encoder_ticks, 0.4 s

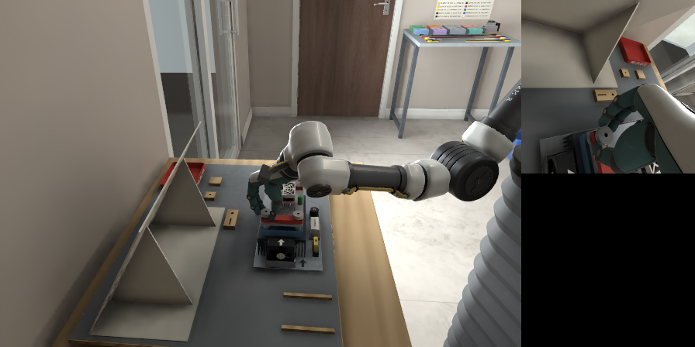R joints 31 -5 72 -34 -83 56, 574 -273 952, 0 2 -100, 56 -83 -1, 21, tips 16 29 124, 24 64 125, 7 65 125, -10 40 59, -22 40 53. Torso joints 454. Base. Camera 703 396 1466, -15 -84 -52, -98 19 -2
2402,1991,2869,1656,1109,2688,21,16,29,124,24,64,125,7,65,125,-10,40,59,-22,40,53,454,0,0,2048

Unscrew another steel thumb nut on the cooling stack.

2525,1971,2637,1568,965,3076,22,16,29,124,24,65,125,7,66,125,-10,40,62,-21,40,56,454,0,0,2048
